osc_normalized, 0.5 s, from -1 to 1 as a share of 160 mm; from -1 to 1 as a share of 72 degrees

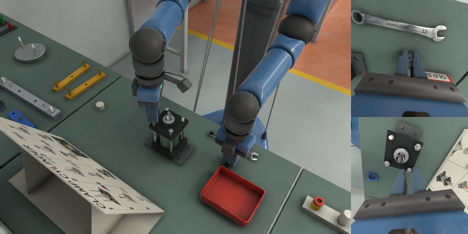R 575 10 1006, 0 -1 -100, 88 48 0, 18. L 489 220 868, 0 0 -100, -1 100 0, 12. Base. Camera 977 389 1599, -54 -41 -74, -59 80 -1

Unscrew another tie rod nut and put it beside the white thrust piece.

[-0.003, 0.006, -0.002, 0.000, 0.000, 0.000, 0.62, -0.001, 0.000, -0.022, 0.000, 0.000, 0.000, 1.00, 0.000, 0.000, 0.000]
